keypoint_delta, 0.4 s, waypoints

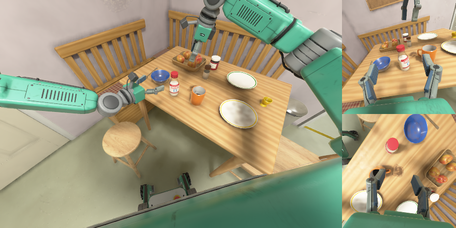R 105 267 553, -19 97 18, 19 -14 97, 62. L -81 333 428, 61 16 78, 78 2 -62, 98. Base. Head -14 53. Camera 516, 0 80 60, 100 0 0

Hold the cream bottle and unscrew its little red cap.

R390506518560497453530521457 L535534528496501508491505501 B500500500 E500500
